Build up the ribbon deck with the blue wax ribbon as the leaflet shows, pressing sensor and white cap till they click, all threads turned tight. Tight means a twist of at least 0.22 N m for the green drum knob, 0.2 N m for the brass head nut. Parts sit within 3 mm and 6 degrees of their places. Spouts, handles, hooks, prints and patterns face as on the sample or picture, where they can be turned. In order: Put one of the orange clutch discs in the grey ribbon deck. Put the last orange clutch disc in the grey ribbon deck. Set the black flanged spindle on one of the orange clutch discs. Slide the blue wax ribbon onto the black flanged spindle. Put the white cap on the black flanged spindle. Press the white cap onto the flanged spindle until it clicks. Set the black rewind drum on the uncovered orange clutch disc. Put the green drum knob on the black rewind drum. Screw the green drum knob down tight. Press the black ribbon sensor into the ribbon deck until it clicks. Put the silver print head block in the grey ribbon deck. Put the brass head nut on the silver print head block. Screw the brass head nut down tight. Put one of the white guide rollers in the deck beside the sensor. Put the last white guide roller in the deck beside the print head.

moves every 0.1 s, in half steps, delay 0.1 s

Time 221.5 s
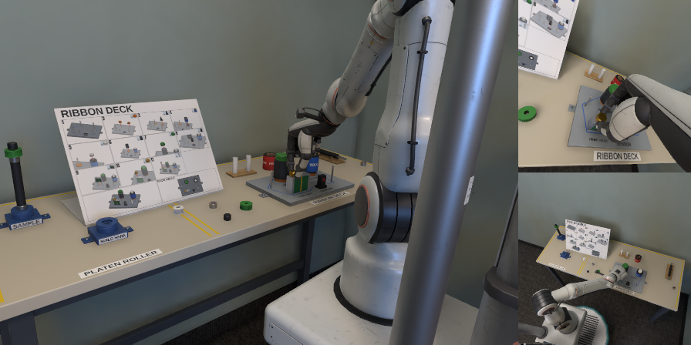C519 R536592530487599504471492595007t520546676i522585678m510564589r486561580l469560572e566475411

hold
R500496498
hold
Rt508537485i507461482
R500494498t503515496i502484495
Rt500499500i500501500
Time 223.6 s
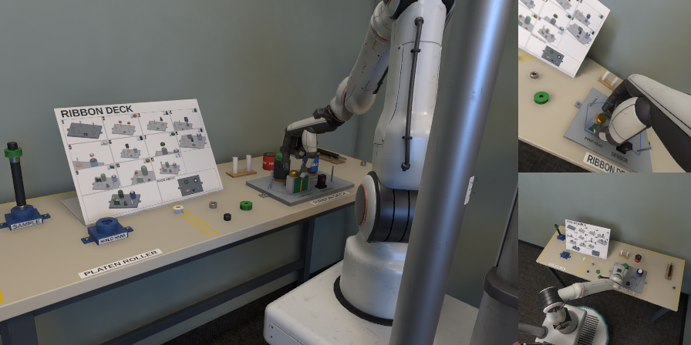C519 R536591530487599500433491573023t521536677i521598678m509562605r486558593l469556584e568477422

R498500500500464502500
R500500502500464502500
R502500502498464500500
R500500500498466500500
R498500500498468500500
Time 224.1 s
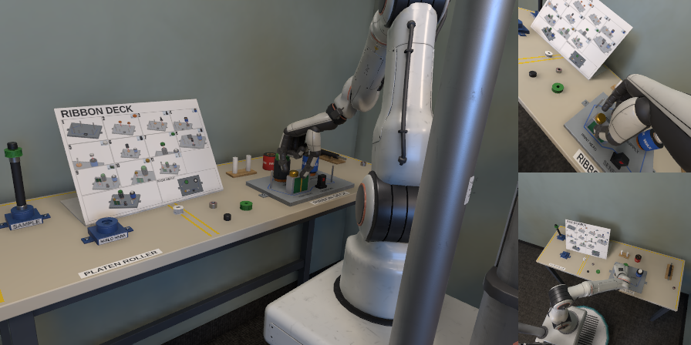C519 R536591531488599496412491546023t521536677i521598678m509562605r486557594l469556584e569480434

R500498498498478500500
hold
hold
hold
Rt500502500i500497500
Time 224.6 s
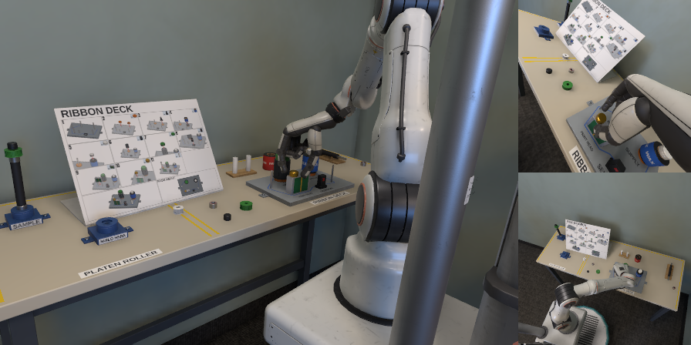C519 R536591530488599493407491535023t521536677i521598678m509562605r486557594l469556584e569481437

Rt500505500i500494500
hold
Rt500504500i500494500
Rt500504500i500494500
Rt500504500i500494500
Rt500504500i501494500
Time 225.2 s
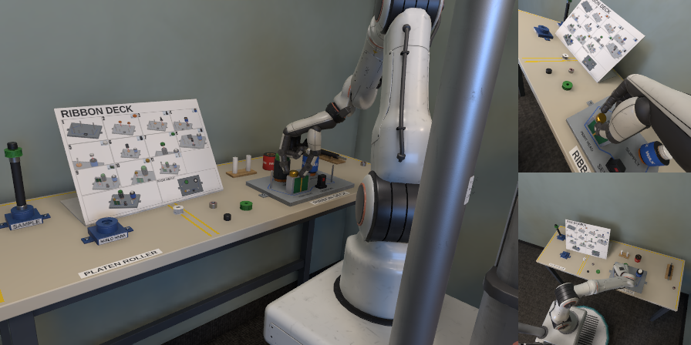C519 R536591530488599493407491535012t522542677i522589678m509562606r486557594l469556584e569481437

Rt500501500i500498500
Rt500504499i501493498m500500499r500500499
Rt501510497i502488496m500499495r500500496l501500497
Rt501515496i502484495l501501496
Rm500500495r500500496
Rt501515496i502484495m500500495r500500496l501501496
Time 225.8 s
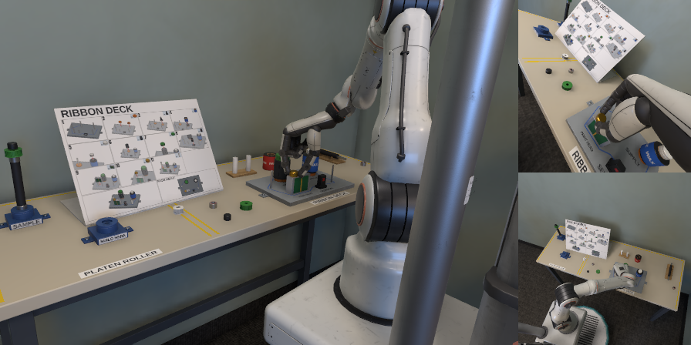C519 R536591530488599493407491535008t522544676i522586678m509561601r486557590l470556581e569481437

Rr500500496
Rm500500496r500501496l501501497
R500498500500502500500t501518495i503481494m500500496r499501496l500501497
R500500500500514500500t503532488i506468486m500500496l500501497
R502500498500528500500t505547479i509455477m500500496r499501497l500501497
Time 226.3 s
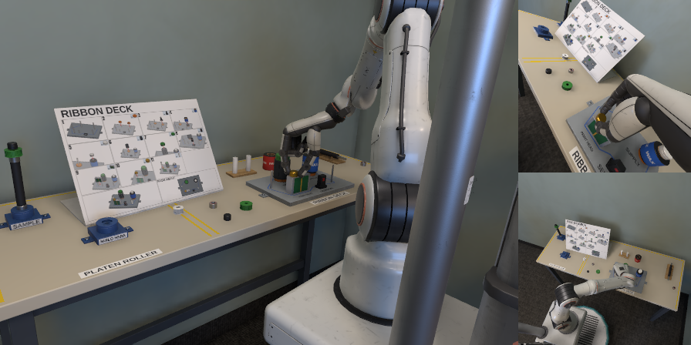C519 R536591531488599493407491536008t522544676i522585678m509562595r486557584l470558576e569481436

R502498498502534500500t506547479i509455477m500501496r500501497l500501497
R502498498502536500500i508455477r500502498
R502498498502536500500m500501497r500502498
R502498500502536500500t510546479m500501498
R502498500502536500500r499502499
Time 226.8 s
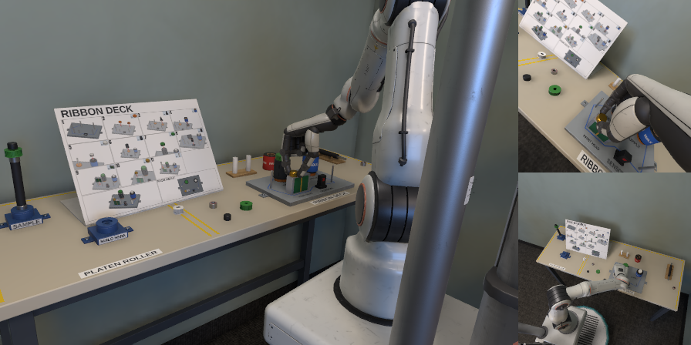C519 R536591530486599497424491564007t517546676i523585678m509563590r486559581l469559573e568477425

R502496500502536500500
R502496500502536500500
R502496500502536498500t515546480r500501499
R502496500502536498500
R502498500500536500500
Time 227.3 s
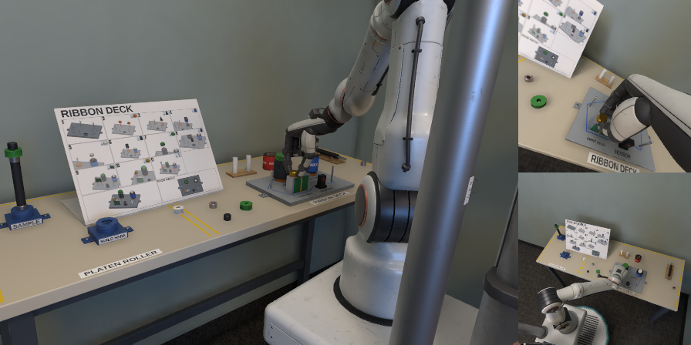C519 R536591530486599502449491586006t514547675i524585678m509564589r486561580l469559573e567475415

R502498500500536500500t518546479
R502498498502534498500
R502496500502524498500
hold
R502498500500500500500t520546479
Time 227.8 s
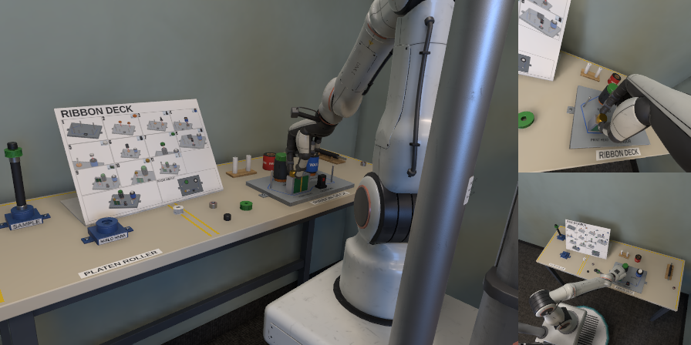C519 R536591530487599505474492596006t514547675i524585678m509564589r486561580l469559573e566475409

hold
hold
Rt521546478
hold
Rt521544480i507457478
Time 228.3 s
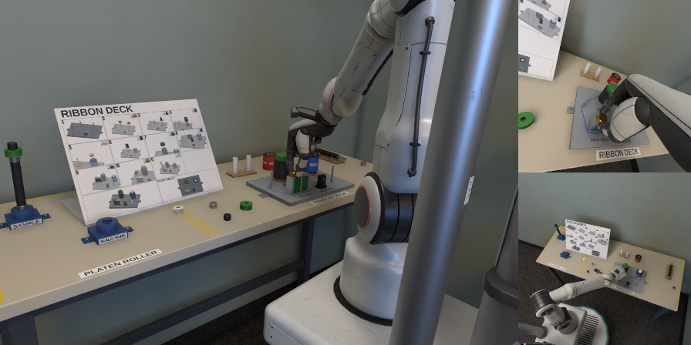C519 R536591530487599505472492596006t515547675i524585678m509564589r486561580l469559573e566475410

Rt510522493i502478492
Rt499500500i500499500
Rt499499500i500501500
R500500498t500499500i501502500
Rt501499499i500502499
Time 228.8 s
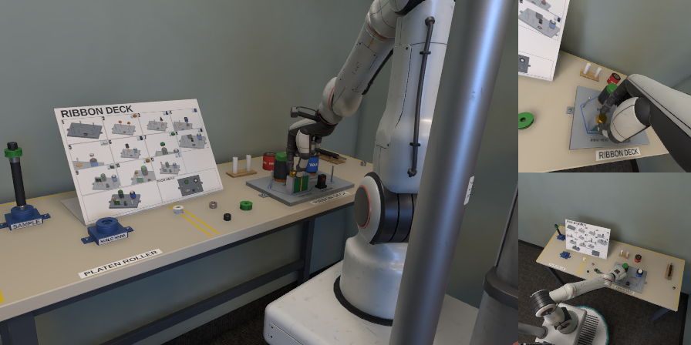C519 R536591530487599505473491596010t514544676i524587678m509564589r486561580l469559573e566475410

Rt501498500i500502500
Rt504492501i498509500m500498507r500500504l500500504
Rt506492501m500497510r500499506l500499505
Rt505495501i498506500m499499512r500495507l501497508
Rt503499500m500497506r500497507l501498505
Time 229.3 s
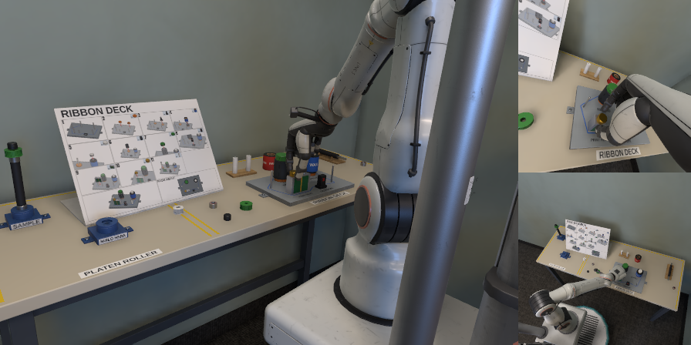C519 R536591530487599505473492596021t520536676i522597678m509561600r486558587l469557579e566475410

Rt502501500m500499504r500500505l500500504
Rm500500503r500501505l500500502
Rr500500503l500500502
Rm500501502
Rt500499500i499500500m500501502r500499502l501499502
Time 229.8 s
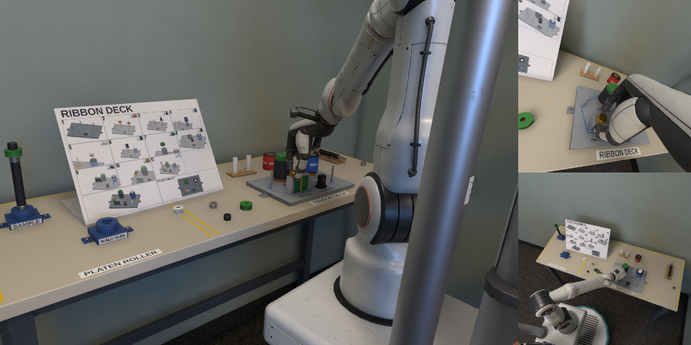C519 R536591530487599505473492596020t521537676i522597678m509561604r486557593l469557583e566475410

R502488500t500494500i499505500
R502474500
R493454509502494498500
R481440523501486494500i500502500
R467444544500478488500
R452458567502470486500
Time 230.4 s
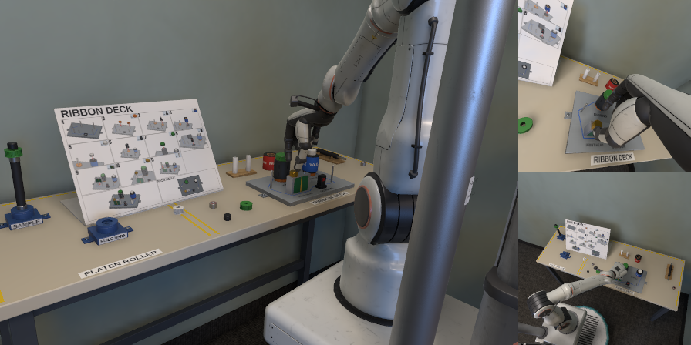C519 R533581534490599505466492594029t521531676i521602678m509562605r486557594l470556584e566475410

R443474578502468486500
R443484576504468487500
R447492571506466487500
R448496569508466487500
R448500569511468489500
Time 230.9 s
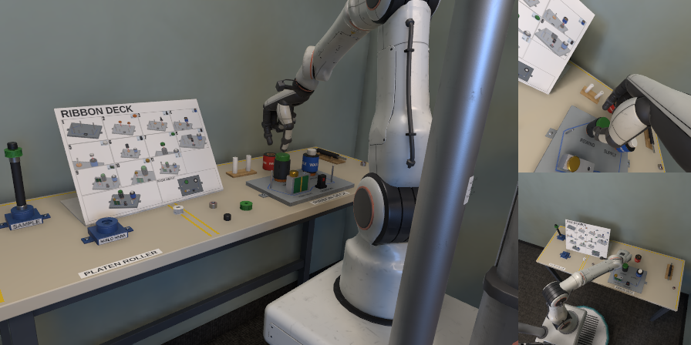C519 R518576556505600507436497576029t521531676i521602678m509562605r486557594l470556584e561480433

R448502569511468491500
R446508569513466490500
R448514569513468490500
R453522562511472493500
R460530553511476495500
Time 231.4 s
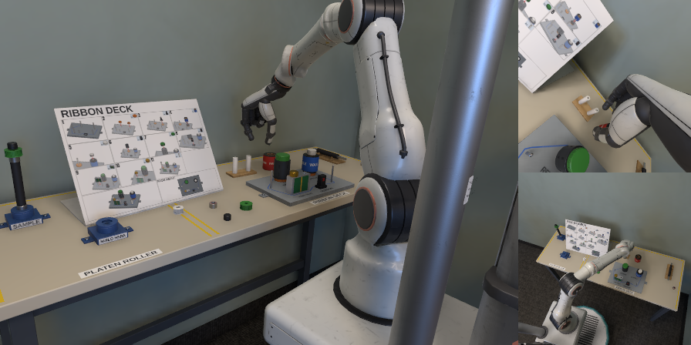C519 R506579574511598517417500556029t521531676i521602678m509562605r486557594l470556584e554490453

R471538540510480497500
R481540525508486499500
R491536511506490501500
R498528502
R500514498
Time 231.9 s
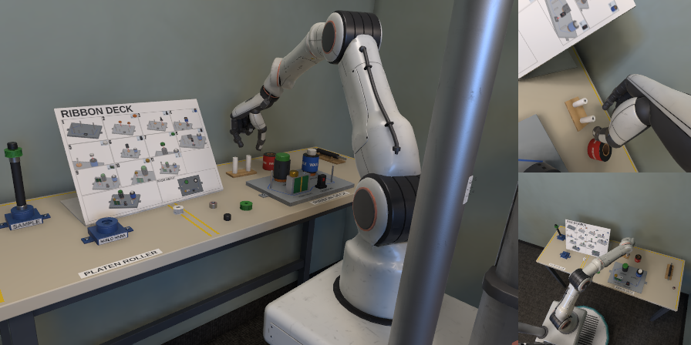C519 R501589583512596524410500543029t521531676i521602678m509562605r486557594l470556584e551497461

R500504498502500500500
hold
hold
R500500498i500498500
R500512498t500505501i500494500
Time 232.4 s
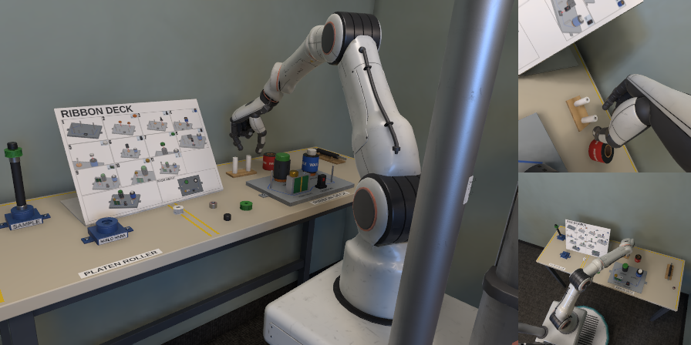C519 R500590583512596525410500543029t521531676i521602678m509562605r486557594l470556584e551497461

R500524498i500494500
R500532498t500505500i500495500
R500532498500498500500t500504499i500494499
R500526498i500498500
R502516498t500501500
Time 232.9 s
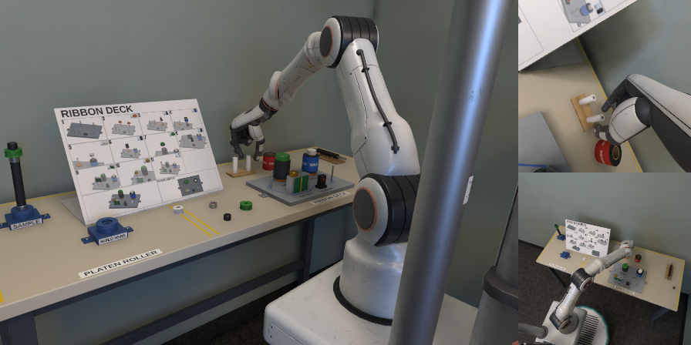C519 R500598583512596525410500543018t521538676i522594678m509561605r486557594l470556584e551499463

R502508498
hold
R500498498
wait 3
Rt500505500i500494500
hold
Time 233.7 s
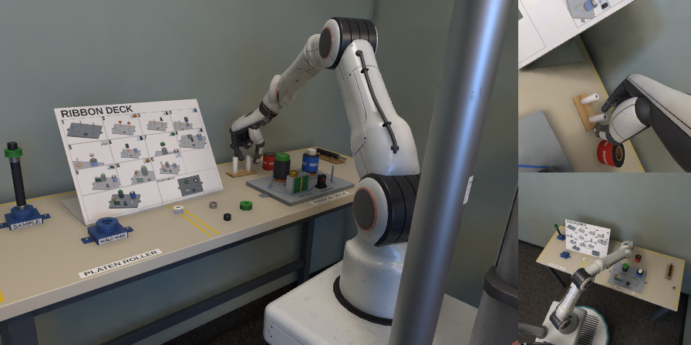C519 R500599583512596525410500543018t521539677i522594679m509561605r486557594l470556584e551499463

Rt500505500i500493500
Rt500504500i500493500
Rt500504500i501493500
Rt500504500i501493500
Rt500504500i501493500
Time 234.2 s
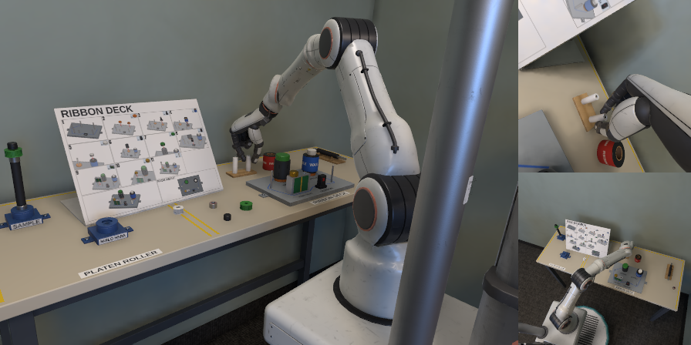C519 R500599583512596525410500543005t521546677i523583679m509562605r486557594l470556584e551499463

Rt500500499i500497499
Rt500505499i501493498m500500499r500500499
Rt501510497i502490496m500500496r500500496l501501497
Rt501514496i502488495m500500495l501501496
Ri502488496m500500495r500500496
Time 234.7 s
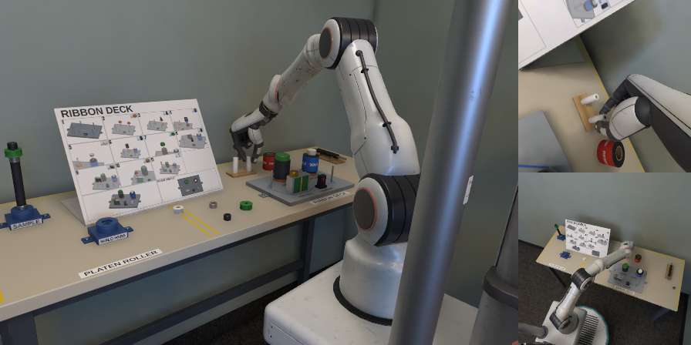C519 R500599583512596525410500543003t521547676i523580678m509562602r486557591l470557582e551499463

Rt502514496i502488496m500500495r500500496l501501497
Ri502487496m500500496r500500496l501501497
Rt502512497m500500496r500501496l500501497
Rm500500496r500501496l500500497
Rm500500496r500501496l500501497
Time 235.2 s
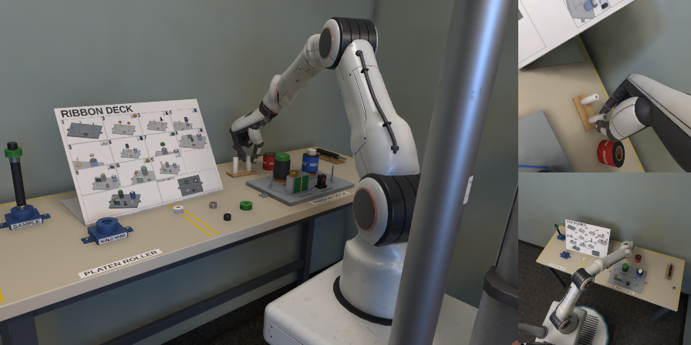C519 R500599583512596525410500543003t521547676i523580678m509562594r486558585l470558576e551499463

R502486498t501513497m500500496r499501496l500501497
R502466498m500501496r499501497l500501497
R508442497
R517424492500496500500t502513496m500501497r500502498l500501498
R540420485500492500500
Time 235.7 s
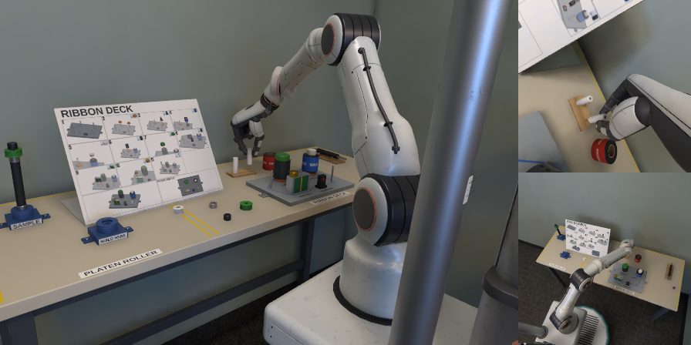C519 R502589582511596526409500542003t521547677i523580678m509563590r486559581l469559573e552496460

R569430475500488500500
R591448468498486502500r499502499
R602464465498486500500
R604482465498486500500
R606492464498484500500
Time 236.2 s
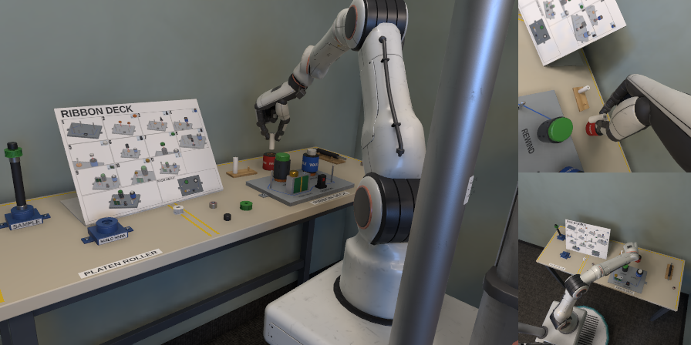C519 R525576574507596528405498530003t521547676i523580678m509564589r485561579l469560572e563488451

R608496464496484501500
R610498462496486499500
R604500463498486498500
R600500465498486498500
R595504468496488499500
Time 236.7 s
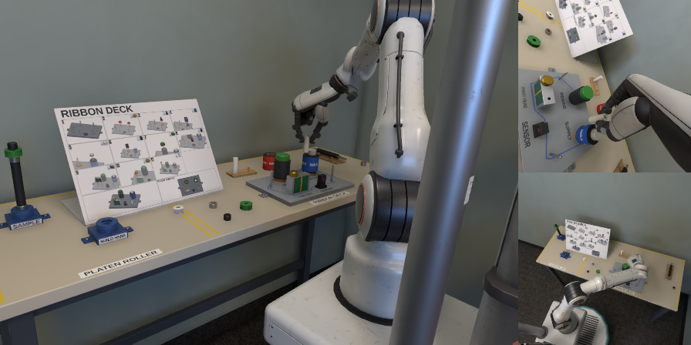C519 R553575565502596529401497516003t521547676i523580678m509564589r485561579l469560572e572486447

R583506471496490499500
R568510477498492498500
R554516481
R537522487498498498500
R517522492498498498500
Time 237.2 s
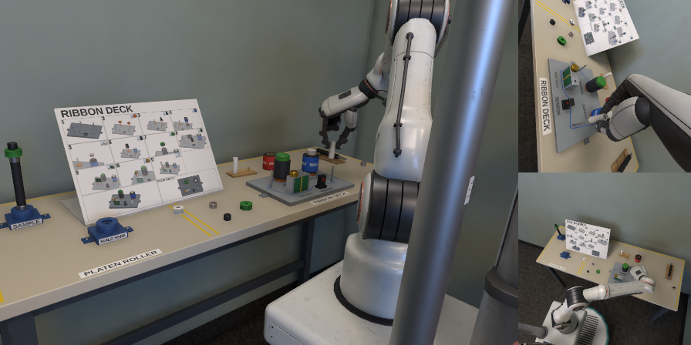C519 R570579559500596528400498510003t521547676i523580678m510563589r485561579l469560572e578486447

R505516495498498500500
hold
R500500498
R500498498500500498500
hold
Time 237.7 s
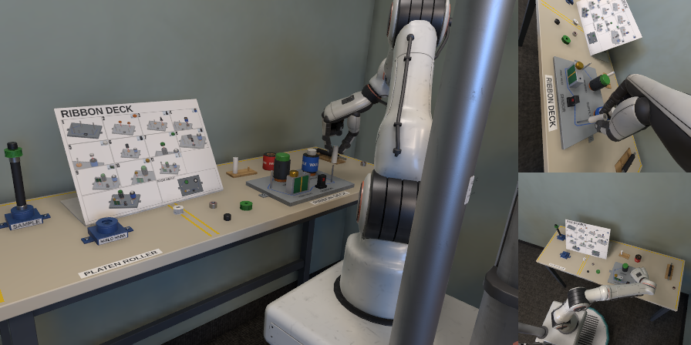C519 R571581559500596528400498509003t521547676i523580678m510564589r485561579l469560572e578487448

hold
hold
R498502498
R498506498
R498508498
R498510498
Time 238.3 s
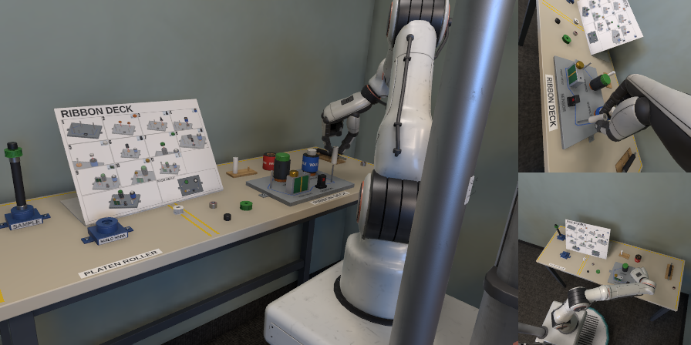C519 R570582559501596528400498509003t521547676i523580678m509563589r485561579l469560572e578487448

R500510498
R500510498
R500506498
hold
hold
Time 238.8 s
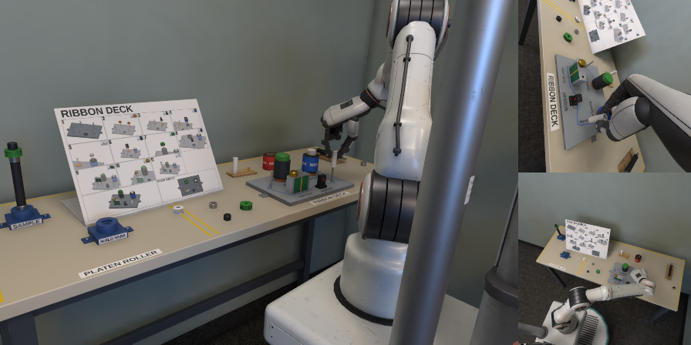C519 R570585559501596528400498509003t521547676i523580678m509564589r485561579l469560572e578488449

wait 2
R500510498
R500524498
R500534498
R500536498
R500536498
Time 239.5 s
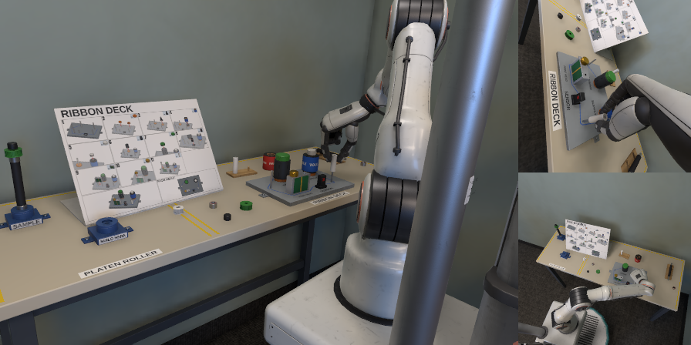C519 R570591559501596528400498509003t521547676i523580678m510564589r485561579l469560572e579489451

R500532498
R500524498
R500518498
hold
R499502496
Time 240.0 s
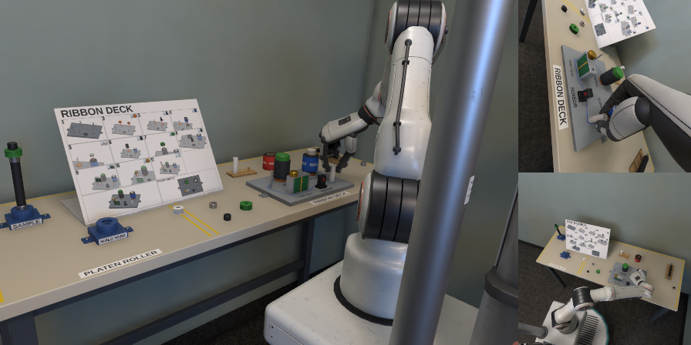C519 R570598559501596528400498509003t521547676i523580678m510564589r485561579l469560572e580490453

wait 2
Rt502510497i501491497
R500500498t501503499i501497499
Rt500499500i500501500
Rt500499500i500501500
Rt500498500i499502500
R498496498t500498500i499502500
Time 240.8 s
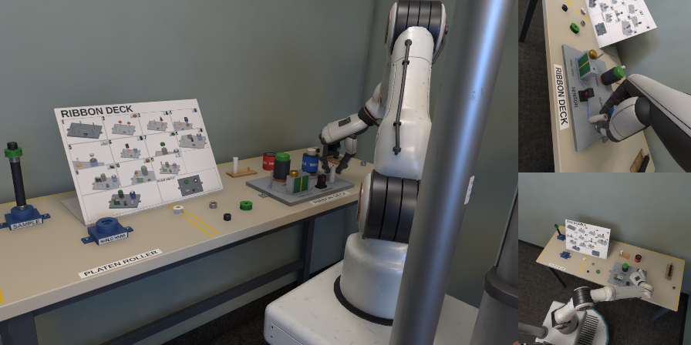C519 R570598559501596528400498509006t521545676i523583678m510563589r485561579l469560572e580490453

R498480498t500494500i499507500m500499503r500499502l500499502
R498458498t500490500i499513499l501496504
R492436499500498500500t500485500i499517499m499499510r500497508l502495506
R480424501500496500500t500490500i499513500m499499507r500498505l501498505
R456424506500492500500t501496500m500497507r500498509l501500504
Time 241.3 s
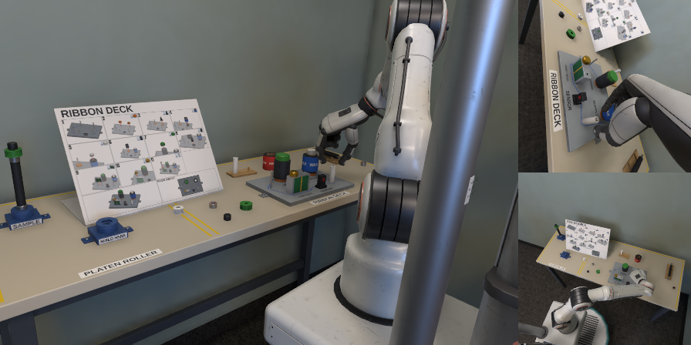C519 R568586560500596528400498507029t521531676i521600678m509562597r486558586l469555578e578488449

R433434511500490500500m500498505r500499507l501500502
R413452513500490500500t500501500i500501500m500499505r500499506l501500502
R405466514500490500500r500500503l500500502
R401478517500490500500m500501502l500500502
R401486517500488500500m500501502r500500501l501500503
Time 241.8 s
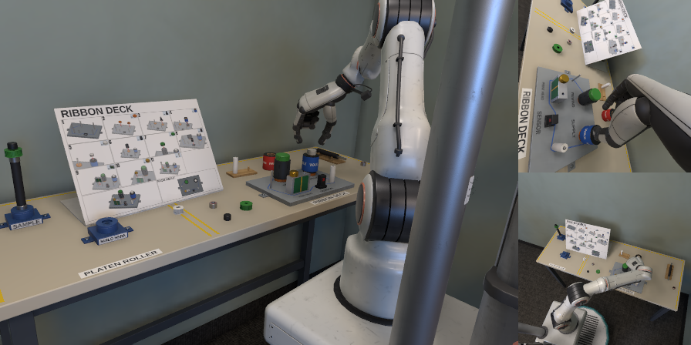C519 R545574564498596527400499498029t521531676i521603678m509560603r486557593l469556581e571488451

R401490515500488500500m500501502
R399494515502488500500m500501502l501500502
R399498517502488502500
R401504517502488502500m500501501l500500501
R401508517502488502500
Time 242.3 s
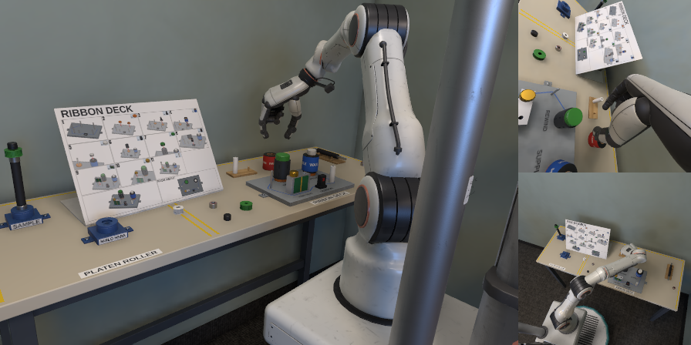C519 R515574569496596527401500485029t521531676i521603678m509561605r486557594l470555584e562494459

R403512514502488502500
R409520514502490502500
R419528512502492502500
R435534510502492502500
R451540508502494502500
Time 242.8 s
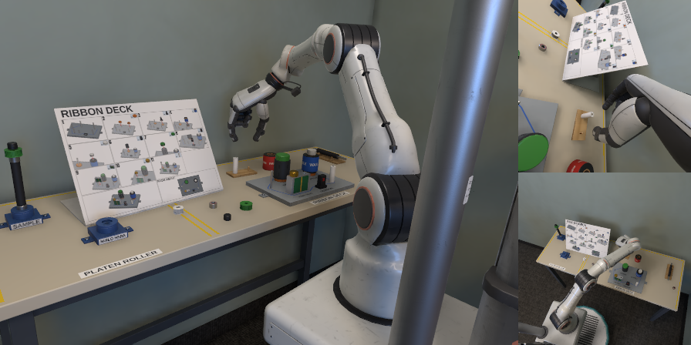C519 R494580573494596526403501477030t521531676i521603678m509561605r486557594l469555584e552504468

R470542506502496502500
R484540502
R494530501500498502500
R500520500500498502500
R502510500
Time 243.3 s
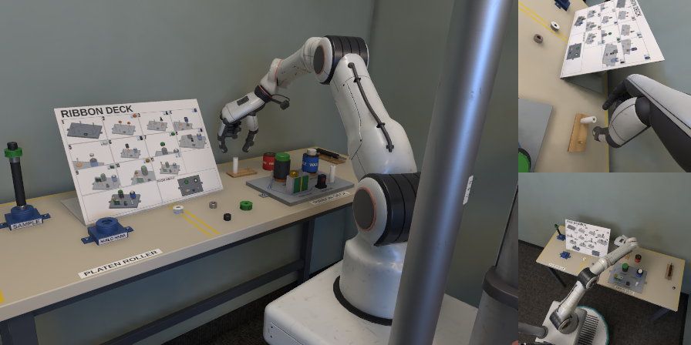C519 R489590574493596526403500475030t521531676i521603678m509561605r486557594l469555584e550508472

R502502498
hold
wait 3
R502496498
hold
hold
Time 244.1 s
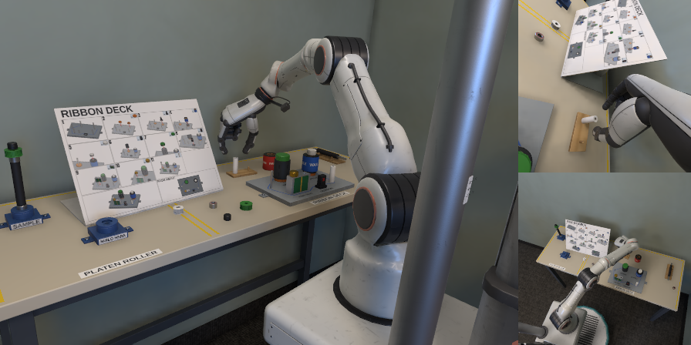C519 R489590574493596526403500475030t521531676i521603678m509561605r486557594l469555584e550508471

hold
R502512498t500504500i500495500
R502524498
R500532498t500504500i500495500
R500530498t500503500i500496500
R502526498t500499500i500498500
